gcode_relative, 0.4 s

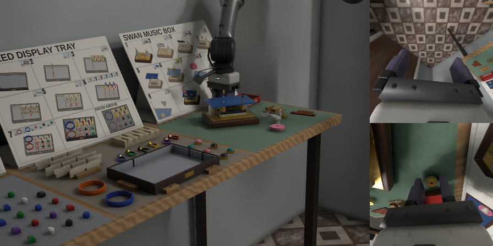R 292 -667 25, 0 0 -100, -59 -80 0, 35. L 497 -47 232, 0 0 -100, 0 -100 0, 94. Base. Camera 1998 -544 479, -95 -14 -29, -14 99 -3

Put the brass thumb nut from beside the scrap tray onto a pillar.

T1 G91 G1 X-0.1 Y0.1 Z-10.2
